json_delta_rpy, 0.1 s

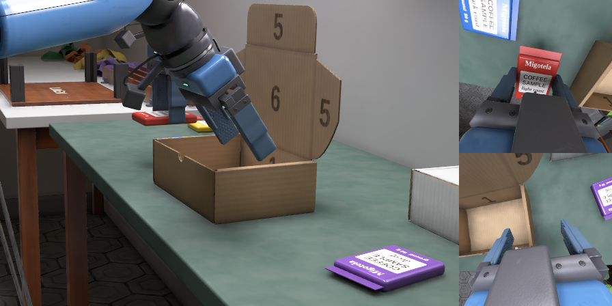R 403 -129 118, 57 4 -82, 5 -100 -1, 94. L 430 257 92, 0 0 -100, 4 -100 0, 70. Base. Camera 9 -995 300, 39 90 -21, 92 -39 2

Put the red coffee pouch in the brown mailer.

{"left": {"position": {"x": 1.3, "y": -22.9, "z": 1.7}, "grip": 0.73}}
